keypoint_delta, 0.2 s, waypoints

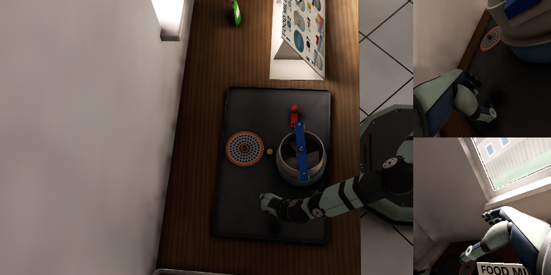R 61 1309 1058, -25 20 -95, -97 -8 23, 81, tips 13 -10 103, 18 89 104, 3 90 105, -11 90 102. L 1 1640 506, 1 100 0, 81 0 -59, 22, tips 13 -15 91, 13 -63 92, 5 -37 62, -8 -34 55. Base. Camera 2463, -12 90 42, 99 13 0

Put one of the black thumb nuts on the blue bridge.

R500500500500500500500500500 L499518501501501500501501501t500500500i500499500m500500500r500500500 B500500500
